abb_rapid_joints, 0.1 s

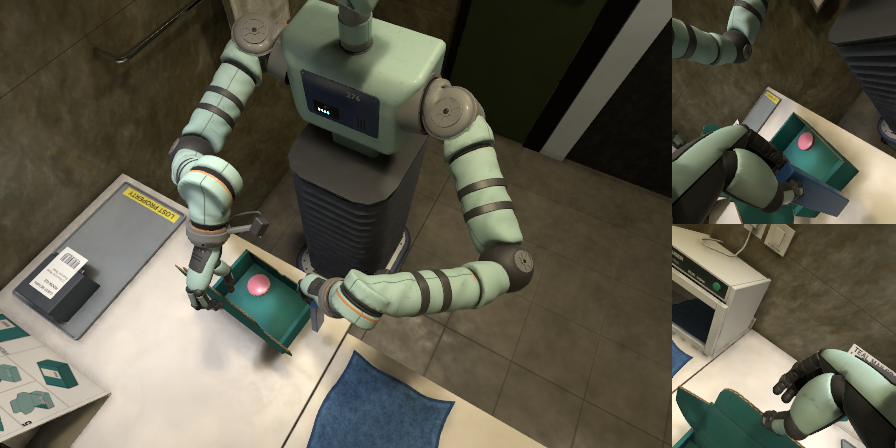R joints 79 13 -29 85 76 -130 108, 568 36 1119, 2 21 -98, 100 -7 0, 20, tips 13 23 104, 18 55 105, 3 56 105. L joints 59 56 -35 100 131 -98 -17, 472 161 1024, 7 0 -100, 10 100 0, 9, tips 13 -28 104, 15 -50 106, 4 -49 105. Torso joints 264. Base. Camera 656 328 1757, -42 -26 -87, -50 87 -2
T_ROB_R: MoveAbsJ [78.6,12.9,-28.9,85.2,75.8,-129.8,108.0], vmax, fine, tool0;
T_ROB_R: g_MoveTo 19.7;
T_ROB_R: Set_thumb [12.7,23.4,104.5];
T_ROB_R: Set_index [17.6,55.2,105.4];
T_ROB_R: Set_middle [3.0,56.1,105.3];
T_ROB_L: MoveAbsJ [58.8,55.9,-34.6,100.4,130.9,-97.6,-17.3], vmax, fine, tool0;
T_ROB_L: g_MoveTo 8.7;
T_ROB_L: Set_thumb [13.3,-28.2,104.1];
T_ROB_L: Set_index [15.2,-49.9,105.5];
T_ROB_L: Set_middle [3.9,-49.2,105.2];
Set_torso [263.5];
Set_base [0.0,0.0,0.0];

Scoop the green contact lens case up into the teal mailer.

T_ROB_R: MoveAbsJ [80.4,12.9,-31.2,83.3,75.9,-128.2,109.6], vmax, fine, tool0;
T_ROB_R: Set_thumb [12.5,23.2,104.5];
T_ROB_R: Set_index [17.7,55.1,105.4];
T_ROB_R: Set_middle [3.0,56.0,105.4];
T_ROB_L: MoveAbsJ [54.4,54.4,-34.5,100.4,126.6,-95.5,-20.5], vmax, fine, tool0;
T_ROB_L: g_MoveTo 0.0;
T_ROB_L: Set_thumb [15.5,-55.7,90.4];
T_ROB_L: Set_index [16.5,-30.2,96.7];
T_ROB_L: Set_middle [4.3,-40.4,100.7];
